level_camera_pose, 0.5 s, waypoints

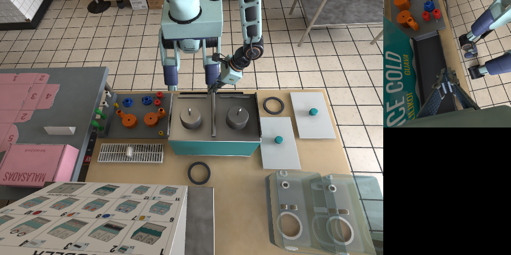R 42 709 509, -47 88 2, 4 0 100, 2. Base. Camera 780, -7 91 41, 100 7 0
R510677377453588502504500600002 B500500500

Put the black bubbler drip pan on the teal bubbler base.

R511680375452588502505500600000
